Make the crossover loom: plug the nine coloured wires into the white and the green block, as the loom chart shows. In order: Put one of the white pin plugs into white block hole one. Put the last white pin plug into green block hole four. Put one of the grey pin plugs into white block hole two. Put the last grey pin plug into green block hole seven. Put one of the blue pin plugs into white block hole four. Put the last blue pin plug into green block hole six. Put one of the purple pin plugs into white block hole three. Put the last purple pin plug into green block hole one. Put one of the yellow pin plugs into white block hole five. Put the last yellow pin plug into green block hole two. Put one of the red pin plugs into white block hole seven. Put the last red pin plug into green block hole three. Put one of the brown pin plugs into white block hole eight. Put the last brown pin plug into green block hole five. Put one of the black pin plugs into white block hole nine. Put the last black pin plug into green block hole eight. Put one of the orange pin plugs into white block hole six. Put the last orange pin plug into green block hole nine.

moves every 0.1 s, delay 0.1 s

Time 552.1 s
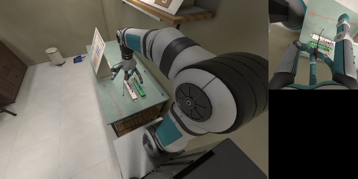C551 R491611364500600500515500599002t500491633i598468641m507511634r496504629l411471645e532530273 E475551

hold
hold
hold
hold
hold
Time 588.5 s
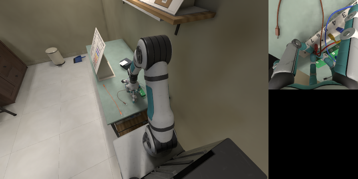C551 R498684389500600500594500533007t500488633i613463629m507509634r493508634l388463629e517544324 E475551

Rt500503498i496501504r502499498l506502505
Ri496501503l505502504
Rl505502504
hold
hold
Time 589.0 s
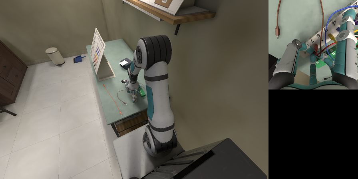C551 R498684389500600500594500533006t500489633i604466637m507510633r493508632l396466636e517544324 E475551

R501500497
R502499496
R502499495
R502499496
R502499496
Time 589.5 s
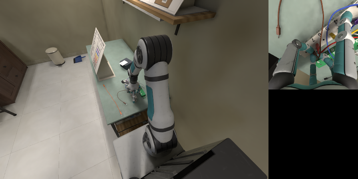C551 R499684387500600500594500533006t500489633i603467638m507509633r493508632l397467637e517544323 E475551

R502499495
R502500495
R502500496
R502500497
hold
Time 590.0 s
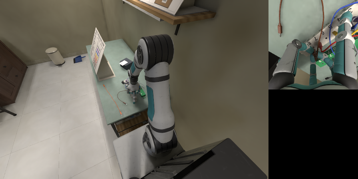C551 R499684385500600500594500533006t500489633i603467638m507509633r493508632l397467637e517543322 E475551

Ri504499497m499496498l501500501
hold
hold
R500500500t500504497i502500499m497496497r502498498
R500501501t500505497i498501501m497495497l502501501
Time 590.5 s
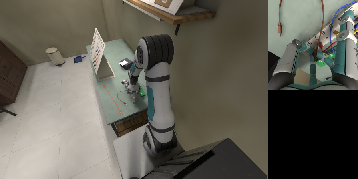C551 R499684385500600500594500533006t500489633i605466636m508509634r494508632l398467638e517543322 E475551

R500502501i496501503r502498498l504501502
R501503500i495501504m497495496l505501503
R501504499t500505496i494502504m496494495r503498498l506502504
R501504499t500506495i498501502m495493494r503497497l506502504
R501503499t500507495m495492494
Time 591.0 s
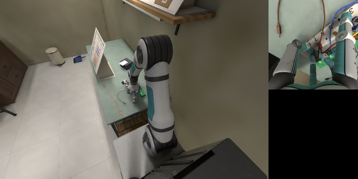C551 R499685386500600500594500533005t500489632i598468641m507510633r494507631l404469642e517544324 E475551

Rt500508494i503499498m494491493r504496496l502501501
Rt500509494
Rt500509493m494490492r505495495
Rl501500500
hold
Rl502501501
R502501498
R502501497
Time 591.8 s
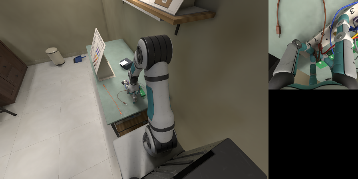C551 R499685386500600500594500533005t500489632i598468641m507510633r494507631l409471644e517544324 E475551

R503502496
hold
R502502498
R502503498
hold
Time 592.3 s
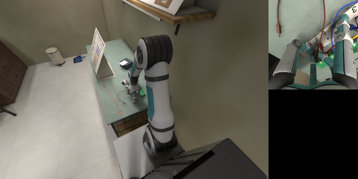C551 R500686385500600500594500533004t500489632i598468641m507510634r495506631l410471645e517544324 E475551

Rt500509494r503497497l501500500
R501501499
hold
hold
R501502500
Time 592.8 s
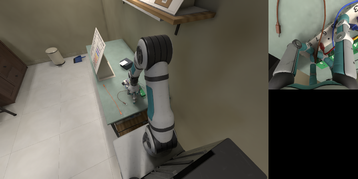C551 R500686385500600500594500533003t500490632i598468641m507510634r496505630l411471645e517544324 E475551

R501504500
Rm494489491
hold
hold
Rt500504497m497494496r501499499
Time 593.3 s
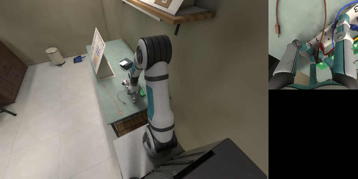C551 R500687385500600501594500533003t500490632i599468641m507510634r495505630l411471645e517544324 E475551

Rt500501500i501500500m500499500r500499500
Rt500499500m500501500r500501500
Rt500499500m501501500r499501500
Rt500498500i501500499m501501500r499502500
Ri502499498m501501500r499502500
Rt500495500i503499498m503504500r497505501l498499499
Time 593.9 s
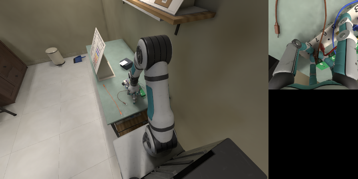C551 R500687385500600501594500533006t500488633i601468639m508511634r495506630l411471645e517544324 E475551

R501500499i505498496m502503499r496506502l488496493
Ri507498494r497506502l487496492
Ri506498495r498504502l487496492
R501496500i507498494l489497493
R500490501l491497494
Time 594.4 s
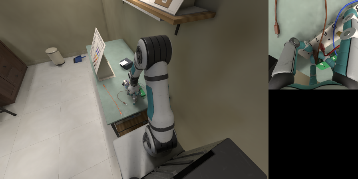C551 R500687385500600500594500533017t500483633i609465633m510514633r491512632l396466637e517544324 E475551

R499486501l493498494
R499485502
R500486502r500501500l497499497
R500487501l497499497
R500491500
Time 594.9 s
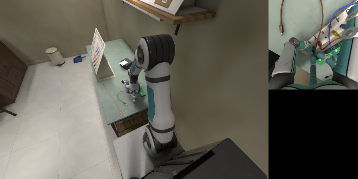C551 R499680386500600500594500533018t500483633i612464630m510514633r490513632l390465632e518541320 E475551

R500496500
hold
Rl497499497
hold
R501499499t500503500m498497499r502497500l498499498
Rt500505500m497496499r502496500
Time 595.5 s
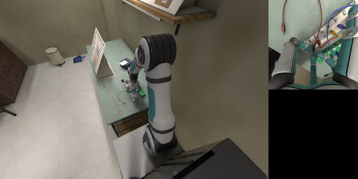C551 R499679386500600500594500533017t500484633i612464630m510514633r491513632l389464631e518541319 E475551

Rt500505500m497496500r503496500
Rt500505500m497496500r503496500
Rt500505500m497496500r503496500
Rt500505500m497496500r503496500
Rt500505500m496496500r504495501
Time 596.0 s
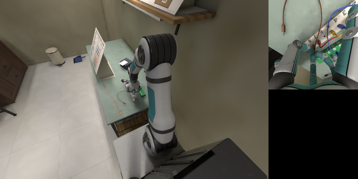C551 R499679386500600500594500533002t500492633i612464630m507508633r493507633l388464630e518541319 E475551

Rt500505500m495495501r505495501
Rt500505500m495494501r506494500
Rt500501498m497498498r504497498
Rt500505496i499500501m495496497r505496497
Ri495501504l502501502
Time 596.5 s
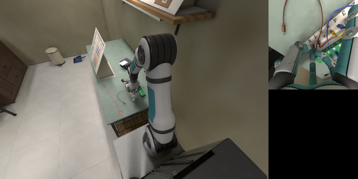C551 R499678386500600500594500533000t500493635i612464630m506505635r495503636l388464630e518541319 E475551

Ri494502505r505497497l503501503
Ri494502505l504501503
Ri495502504
Ri495501503l502500501
Rl504501503
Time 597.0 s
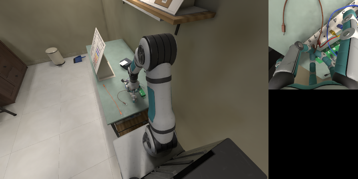C551 R499678386500600500594500533000t500493635i604466637m506505636r495504636l393465634e518541319 E475551

R501502499t500510492i499500501m493493493r508493493
R501505499t500516485i499501501m489488487r511488487l505502504
R501508499t500521478i496502503m485483481r515483480l506502504
R501509499i494502504l506502504
R501511499t500520480i493502504l506502504
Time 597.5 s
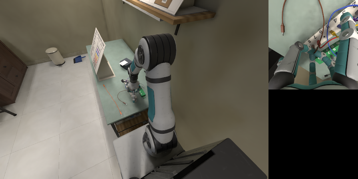C551 R499680386500600500594500533000t500494634i599468640m505504635r494503635l401468640e518542321 E475551

R501512498i493502504l506502504
R501510498i493502504l505502503
hold
Ri496501502l502501501
Rl502501501
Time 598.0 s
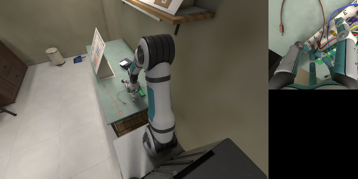C551 R499680387500600501594500533000t500494633i589471645m505504634r494503635l408470644e517542322 E475551

Rl502501501
Rl502501501
Rl502500501
R500509498t500517485i502500499m488487487r513487486l499499499
R500506498t500499500i511497494m500503501r501504501l490497494
R500504499t500477511i517495489m515524511r488521510l483495489
R500501499t500462513i519494486m520531512r483528511l484495489
R501498499t500458513i514495489m521530509r480530509l488496491
R501496499t500478504m511515503r488518504l492497493
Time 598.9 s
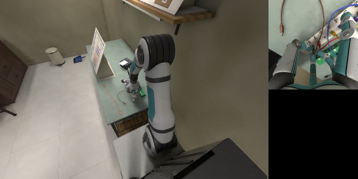C551 R499681386500600500594500533048t500467645i607465633m520527645r482524645l393465634e518542321 E475551

R501496499t500495501i503499498m504506501r494509501
R501496499i501500499
R501496499l498499498
R501496499
R501496499
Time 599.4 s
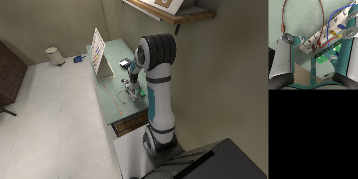C551 R499679386500600500594500533074t500455647i612464629m527537647r474537647l389464630e518541319 E475551

R501496500l499500499
R501496500
R501496500
R501497499
R500497499
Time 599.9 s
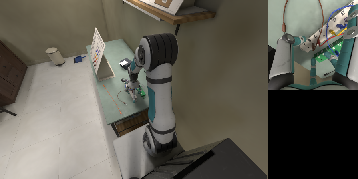C551 R499677386500600500594500533074t500455647i613464629m527537647r473537647l389464631e518540318 E475551

R500497499
hold
hold
hold
R501493500
